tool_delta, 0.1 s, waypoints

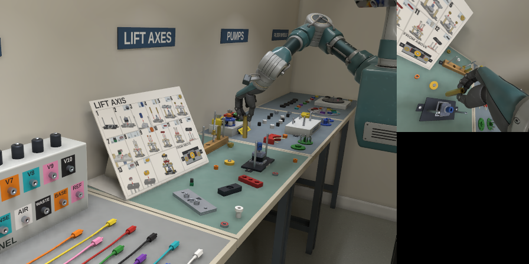R 188 323 1366, 13 99 11, -66 1 75, 7, tips 15 37 124, 25 61 125, 7 56 125, -11 43 56, -22 42 51. Base. Camera 504, 1 27 96, 100 -5 0

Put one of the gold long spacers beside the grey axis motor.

R498454485504499519493t502510497i499493498m500497499r500500500l501499501 B500500500
